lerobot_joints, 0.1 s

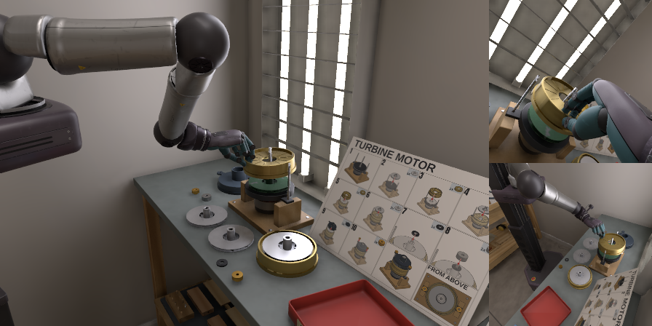R joints 49 89 47 109 4 -83 -49, 584 -124 186, 46 -29 -84, 70 -46 54, 0, tips 15 39 124, 24 53 125, 6 55 125, -10 42 56, -22 42 51. Torso joints 907. Base. Camera -192 -754 572, 72 59 -37, 63 -78 -1
{"j1.pos": 49.3, "j2.pos": 89.2, "j3.pos": 46.8, "j4.pos": 108.9, "j5.pos": 4.3, "j6.pos": -82.8, "j7.pos": -48.5, "grip.pos": 0, "thumb_x.pos": 14.7, "thumb_y.pos": 39.5, "thumb_z.pos": 123.5, "index_x.pos": 24.4, "index_y.pos": 53.5, "index_z.pos": 125.4, "middle_x.pos": 5.8, "middle_y.pos": 54.6, "middle_z.pos": 124.9, "ring_x.pos": -10.4, "ring_y.pos": 42.3, "ring_z.pos": 56.0, "little_x.pos": -21.9, "little_y.pos": 41.9, "little_z.pos": 50.7, "t1.pos": 906.8, "forward.pos": 0.0, "left.pos": 0.0, "turn_left.pos": 0.0}

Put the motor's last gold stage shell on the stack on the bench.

{"j1.pos": 50.8, "j2.pos": 82.8, "j3.pos": 50.6, "j4.pos": 113.9, "j5.pos": 9.1, "j6.pos": -83.0, "j7.pos": -50.7, "grip.pos": 0, "thumb_x.pos": 22.7, "thumb_y.pos": 82.7, "thumb_z.pos": 96.4, "index_x.pos": 17.1, "index_y.pos": 29.1, "index_z.pos": 111.7, "middle_x.pos": 4.7, "middle_y.pos": 32.7, "middle_z.pos": 110.9, "ring_x.pos": -10.6, "ring_y.pos": 42.5, "ring_z.pos": 55.8, "little_x.pos": -21.5, "little_y.pos": 41.9, "little_z.pos": 50.6, "t1.pos": 907.0, "forward.pos": -0.1, "left.pos": 0.1, "turn_left.pos": 0.0}
